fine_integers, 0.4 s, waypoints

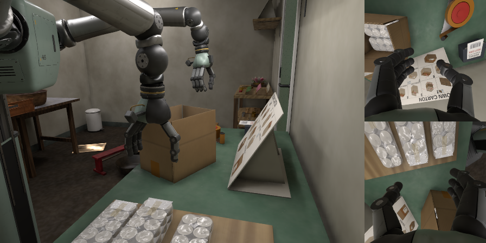R 459 -344 189, -4 4 -100, -82 57 6, 101, tips 0 -60 145, 23 58 147, 0 58 147, -23 58 147. L 731 101 294, 8 -10 -99, 83 56 1, 48, tips 0 34 145, 23 -32 147, 0 -32 147, -23 -32 146. Base. Camera 429 -936 427, 17 95 -26, 98 -19 -3
45921,-34446,18883,14451,-27708,-856,10056,0,-5986,14501,2303,5823,14676,0,5840,14674,-2303,5831,14681,73134,10135,29421,14212,26674,-816,4782,0,3381,14504,2303,-3176,14666,0,-3171,14662,-2303,-3199,14643,0,0,0

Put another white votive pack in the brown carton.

42184,-44869,12192,16194,-26914,27,10167,0,-6021,14494,2303,5855,14672,0,5873,14669,-2303,5808,14666,73097,10101,29458,14208,26672,-817,4806,0,3418,14510,2303,-3200,14670,0,-3181,14704,-2303,-3217,14648,-1,3,0
